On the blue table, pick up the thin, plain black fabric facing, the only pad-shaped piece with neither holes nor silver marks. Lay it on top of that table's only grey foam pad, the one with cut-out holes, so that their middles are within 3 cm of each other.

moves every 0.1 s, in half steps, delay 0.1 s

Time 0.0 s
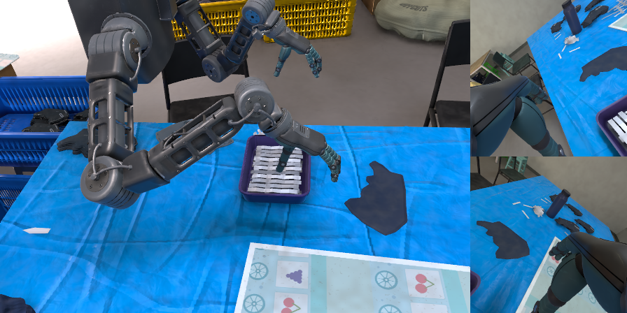C541 R525673430499600500599501486096t515488623i521606624m504606625r487607622e421662418 L531675536500600499401500514096t515512623i521394624m504394625r487393622e472694590

hold
B500500496
B500500487
B500500473
B500500460
B500500448
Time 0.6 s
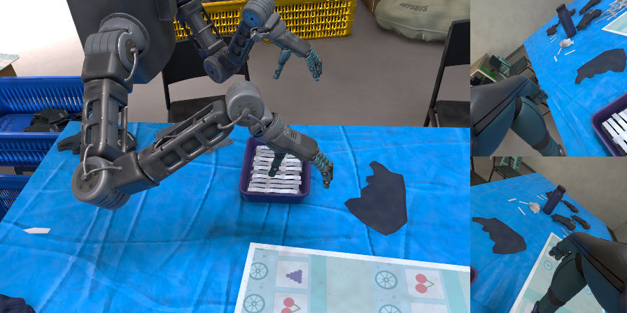C541 R519673425499600501598501481096t515488623i521606624m504606625r487607622e416662417 L530675530500600500402500520096t515512623i521394624m504394625r487393622e473694588

B500500438
B500500431
B499500426
B499500424
B500500424
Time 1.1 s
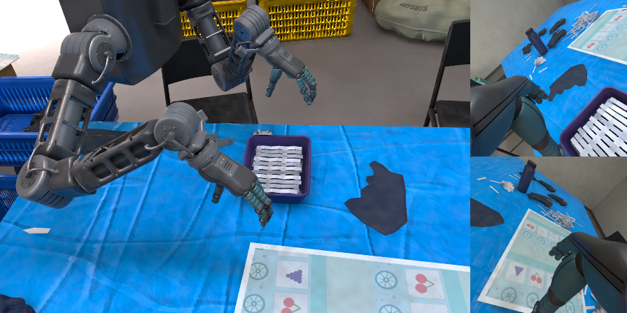C541 R484673404500600501591501458096t515488623i521606624m504606625r487607622e385662422 L521675503500600500410500543096t515512623i521394624m504394625r487393622e479694574

B500500427
B500500432
B500500440
B500500450
B500500462
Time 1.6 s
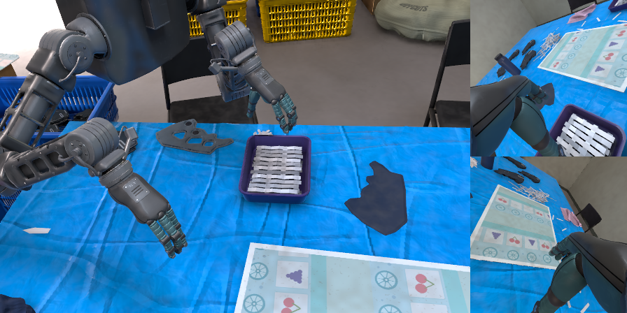C541 R448673392500600501578501438096t515488623i521606624m504606625r487607622e352662434 L506675481500600500422500563096t515512623i521394624m504394625r487393622e483694557

B500500475
B500500488
hold
hold
hold
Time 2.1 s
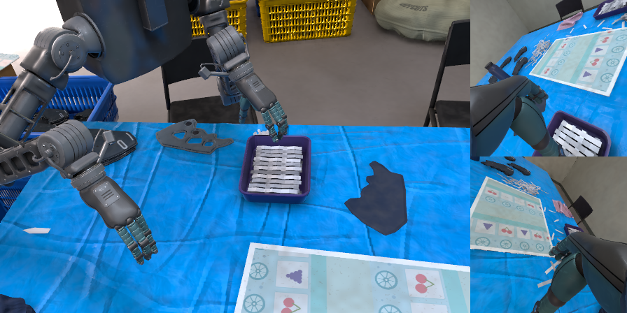C541 R435673390500600501573501432096t515488623i521606624m504606625r487607622e342662440 L500675474500600500427500569096t515512623i521394624m504394625r487393622e483694552

hold
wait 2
Li501500500r500505501
Lm501500500r500528499
Li502500500m502500500r501560478
Lr502559452
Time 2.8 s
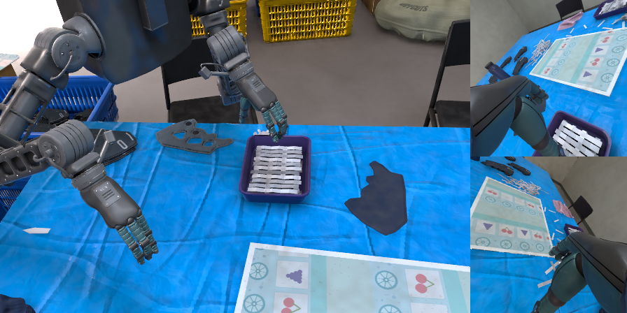C541 R435673390500600501573501432096t515488623i521606624m504606625r487607622e342662440 L500675474500600500427500569096t515512623i522394624m504394625r487396622e483694552

Lr504535447
Lr502508469
Lr500501490
Lr500500496
L508502500500498500500
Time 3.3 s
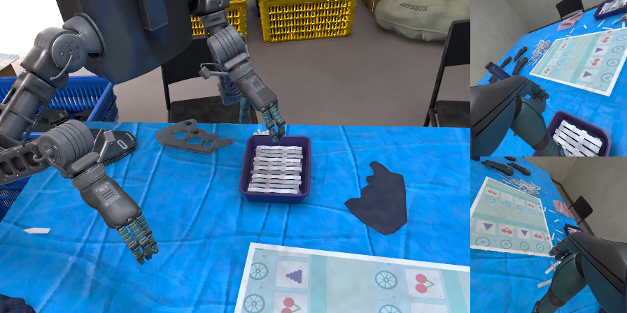C541 R435673390500600501573501432096t515488623i521606624m504606625r487607622e342662440 L500675474500600500427500569096t515512623i523394624m506394625r490460570e483694552

L529506500500496500500e529498508
L553514500500492500500e560494518
L580520499500486500500e582486529
L596524501500484500500e593478535
L602526500500482500500e596472539
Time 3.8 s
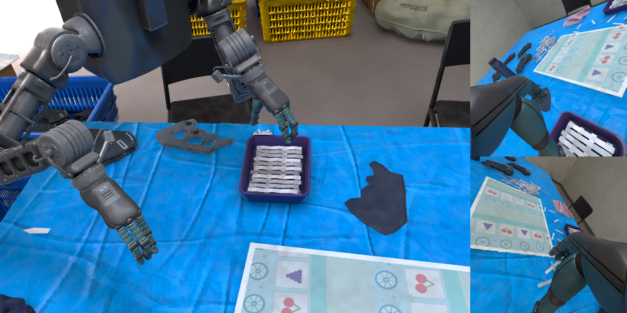C541 R435673390500600501573501432096t515488623i521606624m504606625r487607622e342662440 L510678473500600500423500564096t515512623i523394624m506394625r490460566e494692555

L604530500500478500500e592468539
L604532500498476500500e577468536
L604536500498478500500e548478526
L602538500500478500500
L600542499500476500500
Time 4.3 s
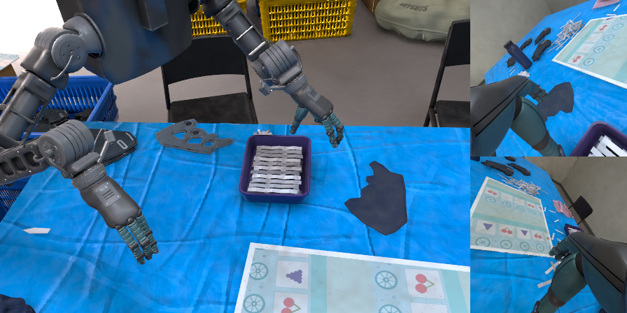C541 R435673390500600501573501432096t515488623i521606624m504606625r487607622e342662440 L535685474500600500413500550096t515512623i523394624m506394625r490460566e514685564

L600544497500476498500
L600546499500478498500
L596550501498478498500
L594556500498478498500
L590562499500480500500
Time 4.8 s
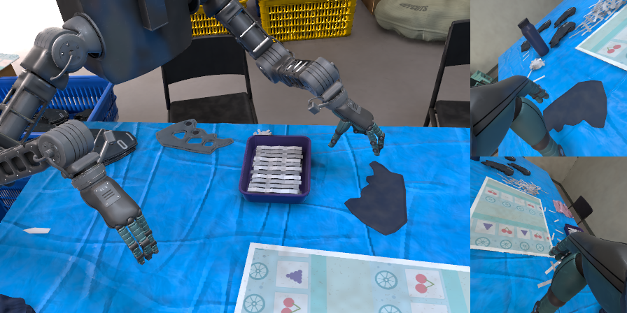C541 R435673390500600501573501432096t515488623i521606624m504606625r487607622e342662440 L562697474499600500405499531096t515512623i523394624m506394625r490460566e518682564

L582566498500482500500
L569566500500486498500
L553564500498492498500
L537554499
L523540498
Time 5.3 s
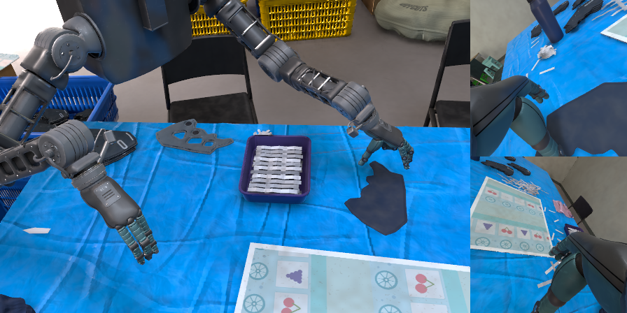C541 R435673390500600501573501432096t515488623i521606624m504606625r487607622e342662440 L585715474499600500401499514096t515512623i523394624m506394625r490460566e519678559

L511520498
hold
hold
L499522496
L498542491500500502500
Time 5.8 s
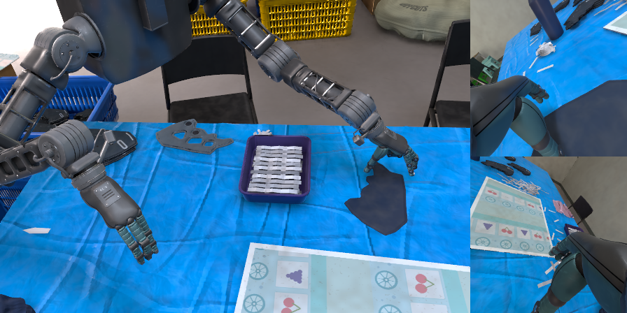C541 R435673390500600501573501432096t515488623i521606624m504606625r487607622e342662440 L588720474500600500401500514096t515512623i523394624m506394625r490460566e519677558

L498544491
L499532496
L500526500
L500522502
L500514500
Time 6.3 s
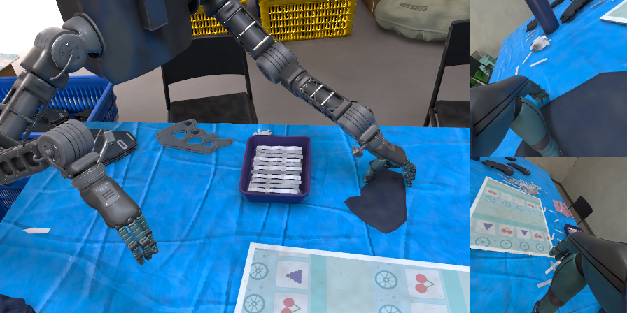C541 R435673390500600501573501432096t515488623i521606624m504606625r487607622e342662440 L588730472499600500401499514096t515512623i523394624m506394625r490460566e517677556

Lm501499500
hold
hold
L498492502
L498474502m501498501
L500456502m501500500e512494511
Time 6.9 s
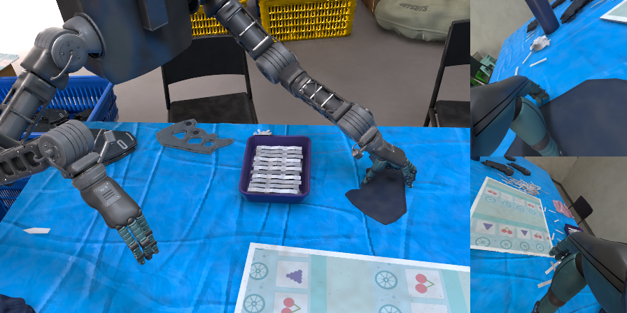C541 R435673390500600501573501432096t515488623i521606624m504606625r487607622e342662440 L588730472500600499401500514096t515513623i523394624m506394625r490460566e517677555

L502454500m500501500
L502470500
L500490500
hold
hold
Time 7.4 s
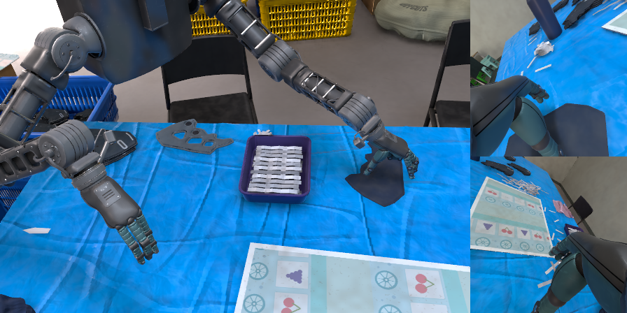C541 R435673390500600501573501432096t515488623i521606624m504606625r487607622e342662440 L588722472499600499401499514096t515513623i523394624m507394625r490460566e519676557

L505500525
L512502553
L516504583
L518504593500498500500
L518502585
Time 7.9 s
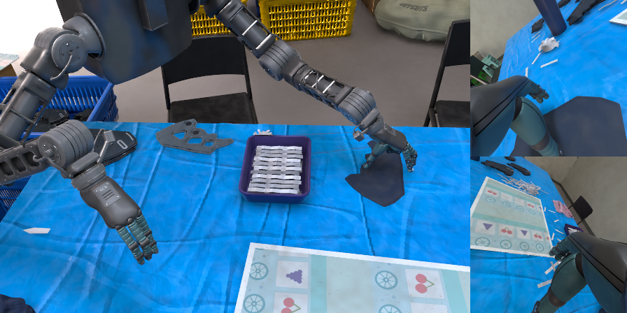C541 R435673390500600501573501432096t515488623i521606624m504606625r487607622e342662440 L590722482499600499401499514096t515513623i523394624m507394625r490460566e520680566

L513502566
L507500536500500498500
hold
hold
hold
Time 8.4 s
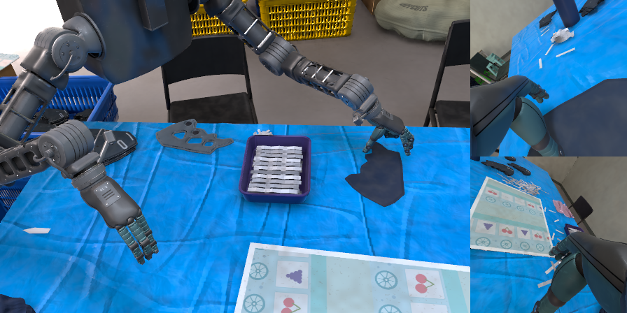C541 R435673390500600501573501432096t515488623i521606624m504606625r487607622e342662440 L593723497500600499401500514096t515513623i523394624m507394625r490460566e520684578

L500514498500500502500
L500528500499500504500
L500532500
L500530500
L500528500
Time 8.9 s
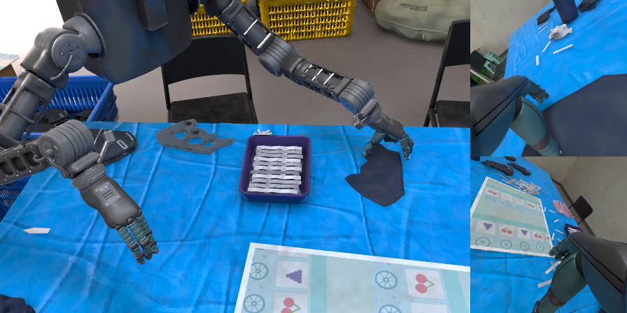C541 R435673390500600501573501432096t515488623i521606624m504606625r487607622e342662440 L593727496498600499401499513096t515513623i523394624m507394625r490460566e520685578

L500524502
L500514500
hold
Lm500498501
Lm501497501
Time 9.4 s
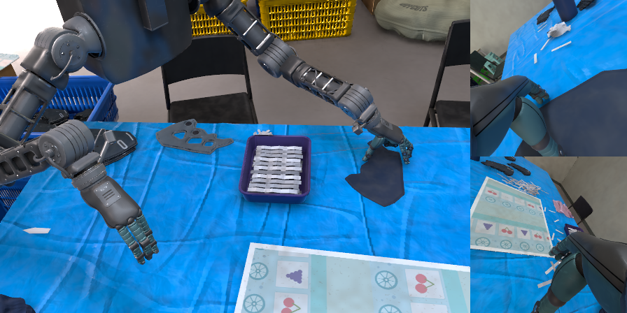C541 R435673390500600501573501432096t515488623i521606624m504606625r487607622e342662440 L593731496500600499401500513096t515513623i523394624m506396625r490460566e519685577

Lt500495501i501508501m501507501
L497508504t500488501i501515501m501513500
L498506502t500488501i500514500
Lt500492501i500501500m500513501
L494508501t501490502i499505501m500504501
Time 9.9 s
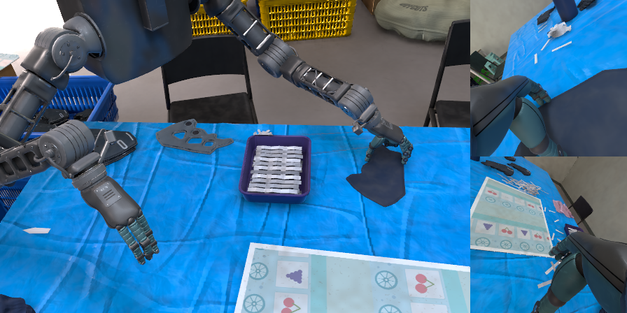C541 R435673390500600501573501432096t515488623i521606624m504606625r487607622e342662440 L593731496500600499401500513086t515505624i524405625m507403625r490460566e519685577

L493510503t501487502i500507501m500505501r500500498
L493512503t501487501m500506500r500500497
L495514503t501487500i500507500m500507500
Lt501488500i500505500m500507500r500500497
Lt501487500i500506500r500499498
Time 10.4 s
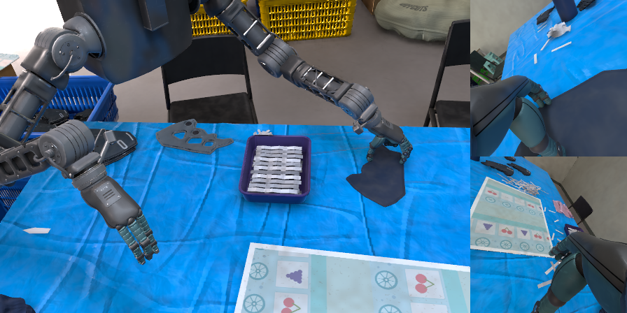C541 R435673390500600501573501432096t515488623i521606624m504606625r487607622e342662440 L593730496500600499401500514076t514499625i524410626m507405625r490460564e519685577

Lt501485500m500507500r500499498
L493512503
Lt501483500i499507500m500509500r500500499
Lt502482500i499508500r500500499
Lt502481500i499509500m499510500
Lt502479500m500511500r500500499
L495508503t502478500i499510501
L495506503
L495502503t502476500i499512501m500513500r500499499
L495498503t502475499
L498492502t502474499i499513500m499515499r500499499e507494504
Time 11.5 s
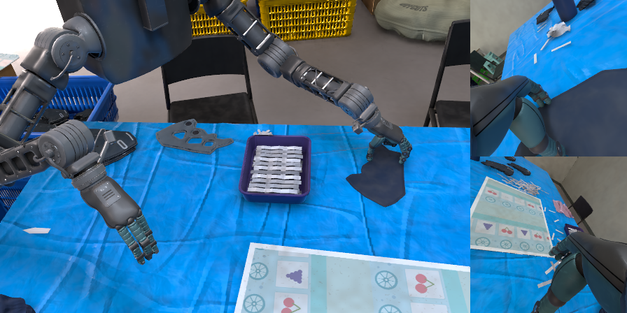C541 R435673390500600501573501432096t515488623i521606624m504606625r487607622e342662440 L593730496499600499401499514076t515498625i524409626m507405625r490458559e519685577

L500484500t502472499i499514500r500500499
hold
L500494500t502470498i499515500m499516499r500500499
Lt502469498
Lt502467497i499516499m500517498r500499499
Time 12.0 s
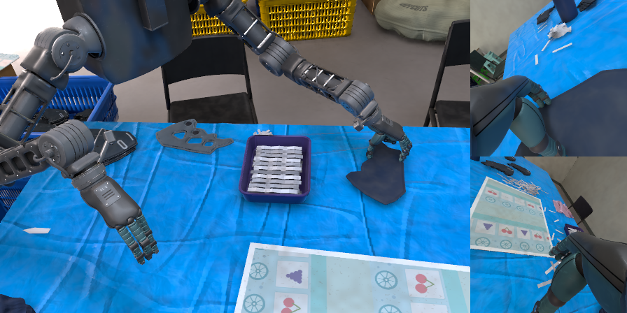C541 R435673390500600501573501432096t515488623i521606624m504606625r487607622e342662440 L593728496499600499401499514075t515498625i523409626m506405625r490458558e520684578

hold
R500492500e500492500 L500492500t502465496i499517499m500518498r500500499e500492500
R500480500e500480500 L500480498t502464496i499518499m499519498r500500499e500480500
R500466500e500466500 L500466498t502463496e500466500
R500454500e500458498 L500454498e500460500
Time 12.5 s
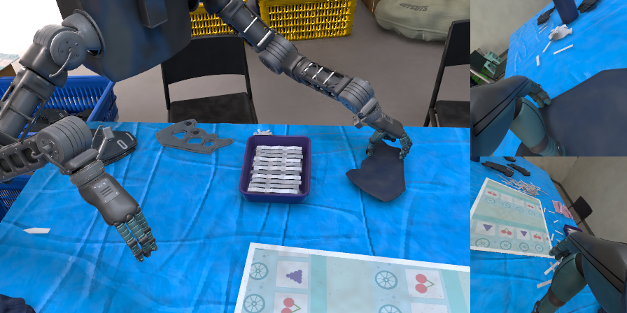C541 R435670390500600501573501432096t515488623i521606624m504606625r487607622e342660440 L593725496499600499401499513075t515498625i524410625m507406625r490457557e520683578

R500450500e503454496 L500448500e500458500
R500452500e502456498 L500452500e500458500
R500456500e500458500 L500458500e500458500
R500460500e500458500 L500460500e500458500
R500460500e500458500 L500460500e500458502
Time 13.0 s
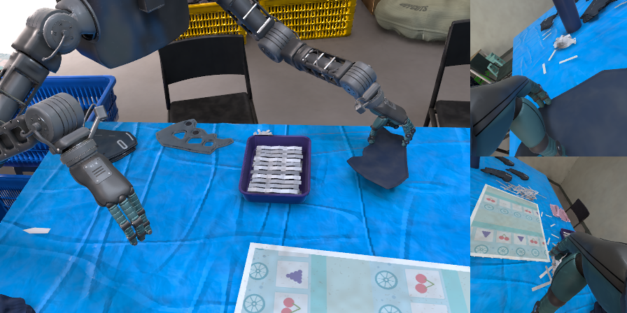C541 R435657390500600501573501432096t515488623i521606624m504606625r487607622e342648439 L593712496499600499401499513075t514498625i524410625m507406625r490457556e520672578

R500458500e500458500 L500456500e500458502
R500460500e500458500 L500458500e500458500
R500460500e500460500 L500460500e500458500
R500460500e500460500 L500462500e500460500
R500460500e500460500 L500462500e500460500
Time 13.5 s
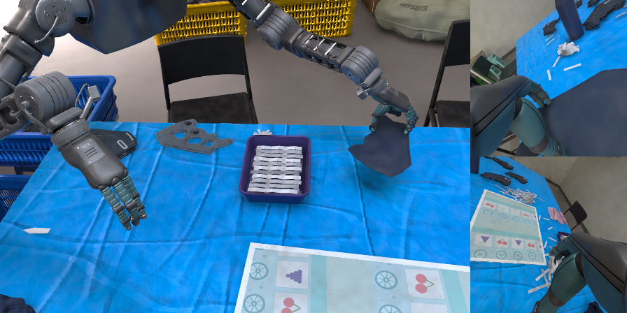C541 R435646390500600501573501432096t515488623i521606624m504606625r487607622e342637439 L592701496499600499401499514075t514498625i524410625m507406625r490457556e520660578

R500468500e500462502 L500466500e498460500
R500480500e499472506 L500478500e498468500
hold
hold
hold
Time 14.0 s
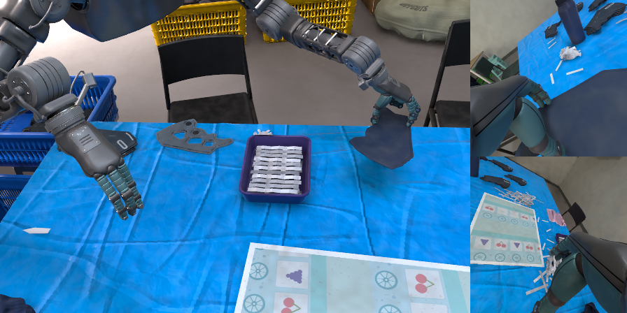C541 R435641390500600501573501432096t515488623i521606624m504606625r487607622e342629440 L593696496499600499401499514075t514498625i524410625m507406625r490457556e520652578

hold
hold
L478500506500506500500
L455504511500512500500
L431508519500520500500
L414506522500526500500
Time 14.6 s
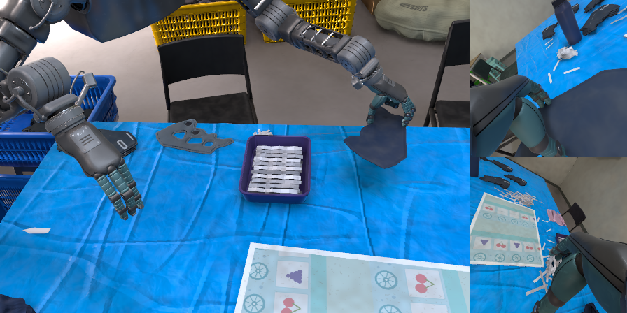C541 R435640390500600501573501432096t515488623i521606624m504606625r487607622e342629440 L590695497499600499401499516075t514498625i524410625m507406625r490457556e518654582

L404506522500530500500
L400506523500532500500
L397506524500534502500e479506577
L397506524500536502500
L401506525500538502500
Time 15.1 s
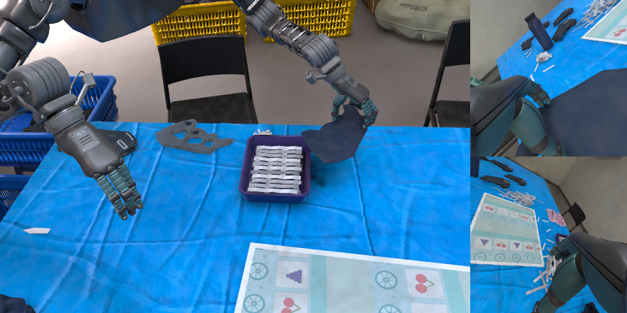C541 R435640390500600501573501432096t515488623i521606624m504606625r487607622e342629440 L563697503499600499410499544075t514498625i524410625m507406625r490457556e511659601

L404506524500538502500
L404506522500536500500
L406506522500536500500
L408508522502538502500
L408508522502538502500
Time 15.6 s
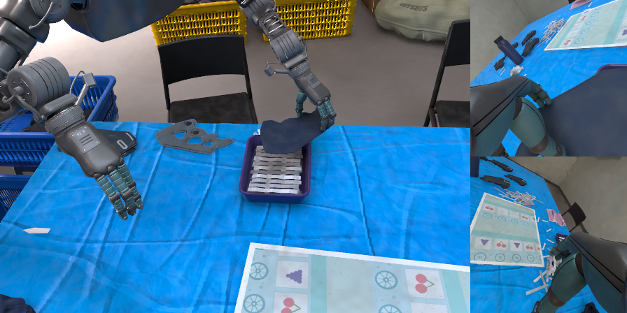C541 R435640390500600501573501432096t515488623i521606624m504606625r487607622e342629440 L537699509499600499430500571075t514498625i524410625m507406625r490457556e507657618

L408508521500536500500
L408508521500536500500e500480539
L408510522500536502500e504478533
L410510523500536502500
L408510522500536500500
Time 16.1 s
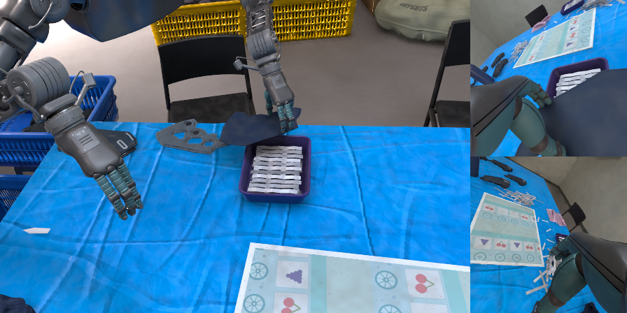C541 R435640390500600501573501432096t515488623i521606624m504606625r487607622e342629440 L512701515499600500458499591075t514498625i524410625m507406625r490457556e506652629

L404512522500538500500
L402514523500538502500
L404514524500536502500
L401518525502536500500
L400520523500536500500
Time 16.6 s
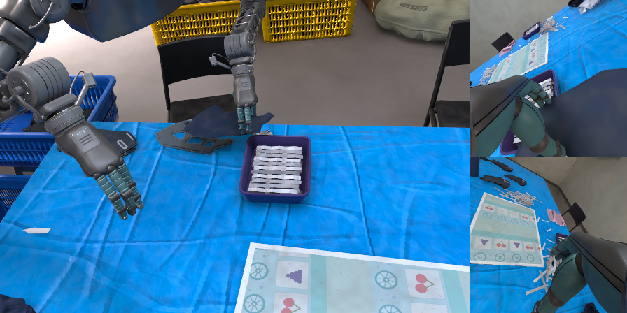C541 R435640390500600501573501432096t515488623i521606624m504606625r487607622e342629440 L486704521499600500491500600075t514498625i524410625m507406625r490457556e504650634

L400524523500534500500
L402528523500532502500
L410534523502528502500
L425538520502524500500
L447538512500516500500
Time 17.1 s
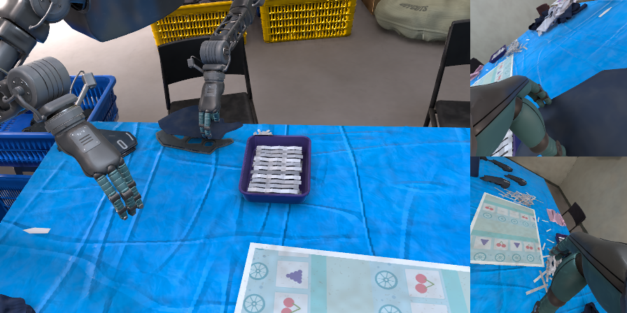C541 R435640390500600501573501432096t515488623i521606624m504606625r487607622e342629440 L460711527499600501521499598075t514498625i524410625m507406625r490457556e499653634

L466534508
L483522505
hold
hold
hold
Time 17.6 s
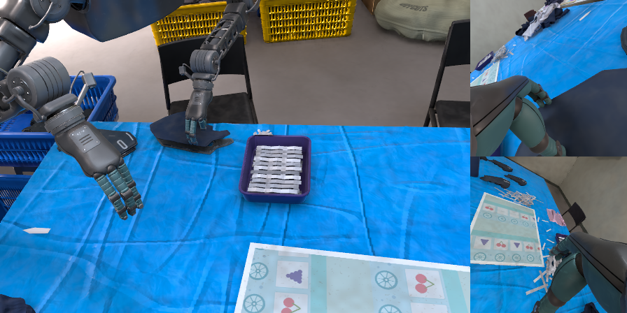C541 R435640390500600501573501432096t515488623i521606624m504606625r487607622e342629440 L451718529499600501528499596075t514498625i524410625m507406625r490457556e495655634

hold
L506518511
L510536522
L508540520
L502534511
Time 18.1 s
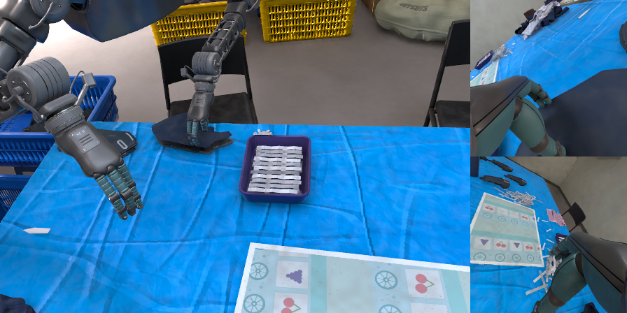C541 R435640390500600501573501432096t515488623i521606624m504606625r487607622e342629440 L452721530499600501528499596075t514498625i524410625m507406625r490457556e495654635

L500524502
L498514500
L500506500
hold
hold
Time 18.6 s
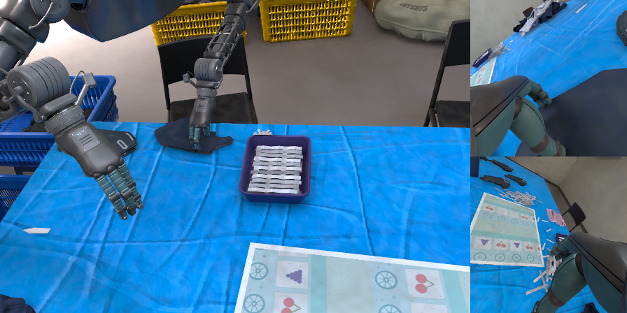C541 R435640390500600501573501432096t515488623i521606624m504606625r487607622e342629440 L453727532499600501528499596075t514498625i524410625m507406625r490457556e495654635

Li499518500r500500499
L500498500t502474500i499510502m499512500r500501501
L500494500t501497502i500498502m500498501r500502506
L500490500t501512499i500487499m500489500r500501507
L500482500t500517497i500487498m500488499r500500507
L500472500i500487497m500490499r500501505
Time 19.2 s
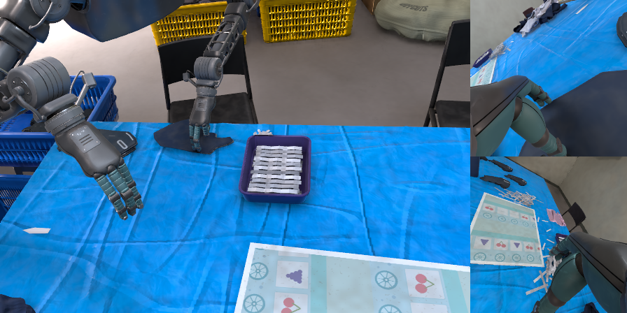C541 R435640390500600501573501432096t515488623i521606624m504606625r487607622e342629440 L453726532499600501528499596086t515502626i524402626m507400626r490459562e495654635

L500452500t500507498i500495498
L500434500m499500500
L500426500
L500428500t500499500i500499500m500501500
L500438500
